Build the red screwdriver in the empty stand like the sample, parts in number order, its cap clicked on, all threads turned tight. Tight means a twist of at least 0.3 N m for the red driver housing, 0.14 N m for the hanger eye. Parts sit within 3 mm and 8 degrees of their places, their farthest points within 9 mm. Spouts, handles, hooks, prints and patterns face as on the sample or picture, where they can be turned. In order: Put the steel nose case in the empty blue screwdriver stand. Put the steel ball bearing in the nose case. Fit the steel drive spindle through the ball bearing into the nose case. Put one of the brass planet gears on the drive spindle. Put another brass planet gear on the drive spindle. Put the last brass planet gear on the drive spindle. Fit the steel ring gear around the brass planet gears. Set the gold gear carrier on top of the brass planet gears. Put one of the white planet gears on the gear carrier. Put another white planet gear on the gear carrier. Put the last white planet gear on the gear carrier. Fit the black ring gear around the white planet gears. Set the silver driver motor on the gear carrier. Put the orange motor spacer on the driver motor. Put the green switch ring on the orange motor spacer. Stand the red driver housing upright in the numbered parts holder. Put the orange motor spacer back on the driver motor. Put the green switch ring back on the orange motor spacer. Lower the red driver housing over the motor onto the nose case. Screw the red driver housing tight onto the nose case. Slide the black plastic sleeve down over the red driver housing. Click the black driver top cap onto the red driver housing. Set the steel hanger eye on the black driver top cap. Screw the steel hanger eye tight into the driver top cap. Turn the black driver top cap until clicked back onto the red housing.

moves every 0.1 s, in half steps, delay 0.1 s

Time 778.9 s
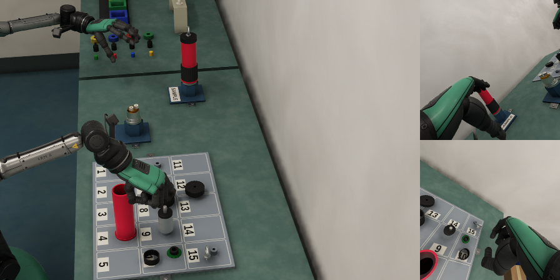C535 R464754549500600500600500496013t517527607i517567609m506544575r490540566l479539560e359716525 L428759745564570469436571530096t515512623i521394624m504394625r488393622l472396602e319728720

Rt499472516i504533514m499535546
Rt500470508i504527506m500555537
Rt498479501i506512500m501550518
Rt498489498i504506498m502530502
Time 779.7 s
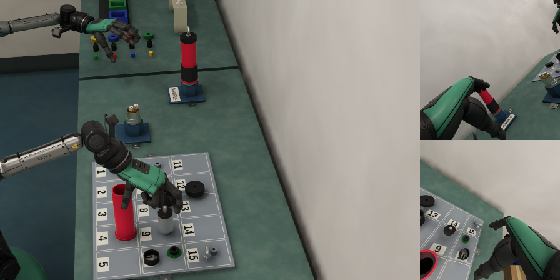C535 R464754549500600500600500496096t516488623i524604625m506606625r490540566l479539560e359716525 L428759745564571469436571530096t515512623i521394624m504394625r488393622l472396602e319728720

R479472527t500515501i500490500m500487500
R462472549t500513500i500494498m500487500
R447480570500502500500t500512500i500493499m500489500
R441490580t500506500i500495500m500495500
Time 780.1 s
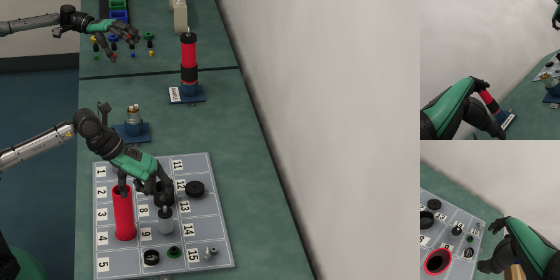C535 R459749556501600500600499496069t515505624i523591625m506588625r490540566l479539560e357717525 L428759745564571469436571530096t515512623i521394624m504394625r488393622l472396602e319728720

R439502578500502502500t500504500i501494500m500497500e482508503
R443516574500502502500t500502500i500498500e484506503
R456526558t500504500i500498500m500498500r500501498l500500498
R475530535t500501500m500500501r500501500l500499500
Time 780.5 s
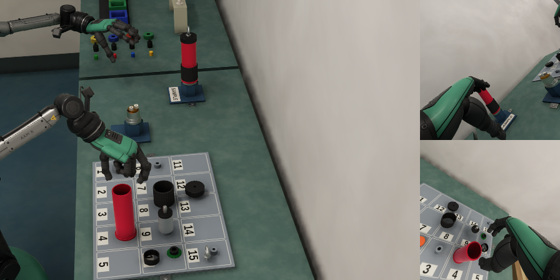C535 R447750572500600500600500494059t515511624i524585625m506583625r490540566l479539560e353719526 L428759745564571469436571530096t515512623i521394624m504394625r488393622l472396602e319728720

R489528514t500499500i500498500r500500501l500500501
Rl500500501
Rt500499500m500499500
hold
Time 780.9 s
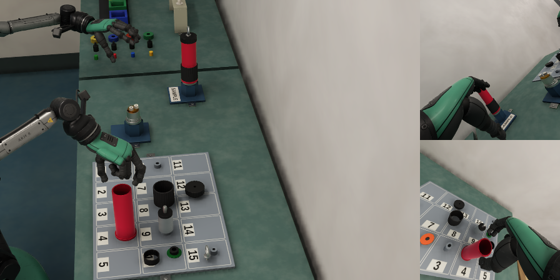C535 R445754575500600500600500494058t515511624i523583625m506584626r490540566l478539560e351720527 L428759745564571469436571530096t515512623i521394624m504394625r488393622l472396602e319728720

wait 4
R504510496
R508522492
R506530494
R502534498
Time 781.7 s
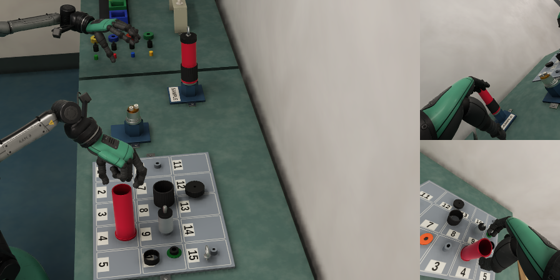C535 R446756574500600500600500494057t515511624i523583625m506583626r490540566l478539560e351720527 L428759745564570469436571530096t515512623i521394624m504394625r488393622l472396602e319728720

R500532500
R500524500
R498514500
hold
